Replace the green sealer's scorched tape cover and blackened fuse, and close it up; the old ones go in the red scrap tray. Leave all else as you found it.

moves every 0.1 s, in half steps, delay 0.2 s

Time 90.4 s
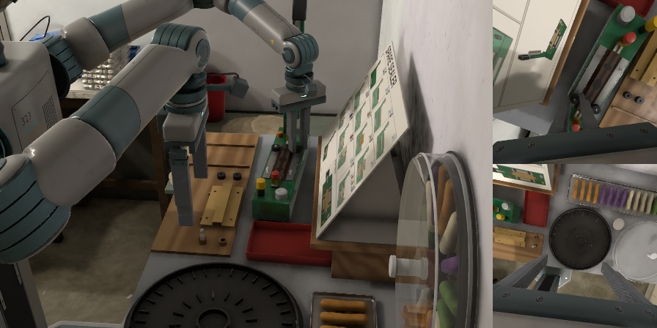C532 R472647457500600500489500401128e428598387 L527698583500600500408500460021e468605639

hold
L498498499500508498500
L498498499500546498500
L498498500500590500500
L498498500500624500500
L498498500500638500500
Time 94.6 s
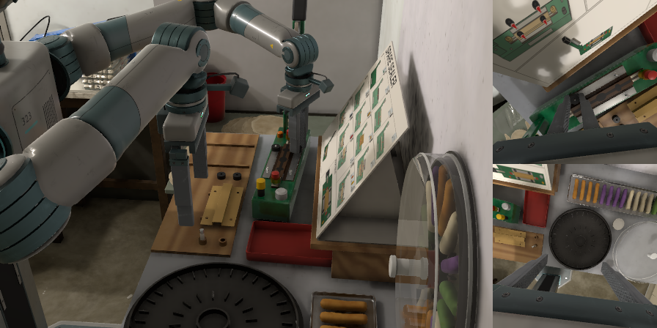C532 R472647457500600500489500401128e428598387 L527699583500600500441500419021e468622644

L498498500500394500500
L498498500500372500500e502488493
L498498500500366500500
L498498500500364500500
L498498499500364500500
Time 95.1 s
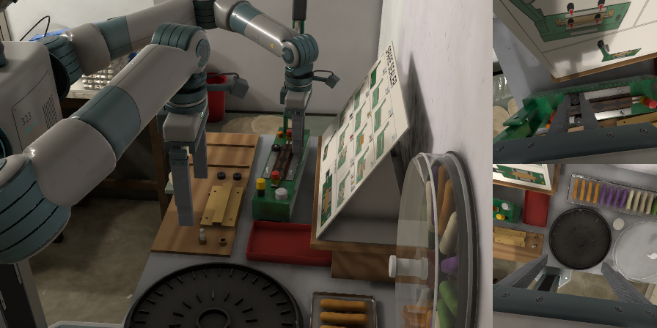C532 R472647457500600500489500401128e428598387 L527699583500600500495500400021e468620644

L498498499500362500500
L498498499500362500500e502490493
L498498499500362500500
L498498499500364500500
L498498499500364500500
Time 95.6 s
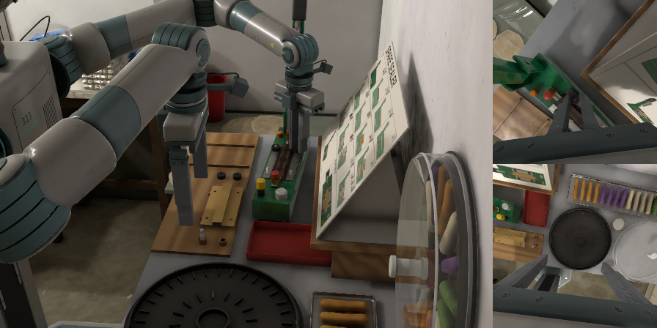C532 R472647457500600500489500401128e428598387 L527698583500600500580500440021e468619644

L498498499500362500500e502490493
L498498499500362500500
L498498499500362500500
L498498499500362500500e502484491
L498498499500362500500
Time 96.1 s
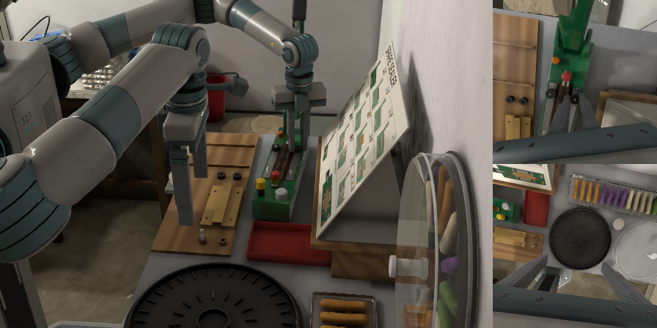C532 R472647457500600500489500401128e428598387 L527698583500600500594500533021e468616643

L498498499500364500500
L500496498500364500500
L500496498500364500500
L500494500500362500500e503486489
L500494500500362500500
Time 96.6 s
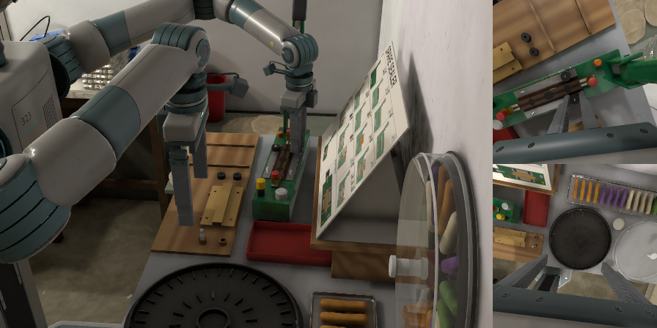C532 R472647457500600500489500401128e428598387 L526698583500600500525500597021e468614642

L498494500500386500500
L498496500501428498500
hold
hold
L498498500500498500500
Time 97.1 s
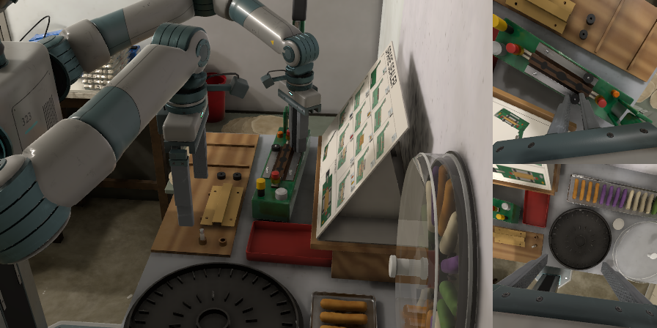C532 R472647457500600500489500401128e428598387 L527698582500600500449500586021e468611641

hold
L498496500
L498484500
L494472500500502500500
L473460499500516500500
L445458495500532500500
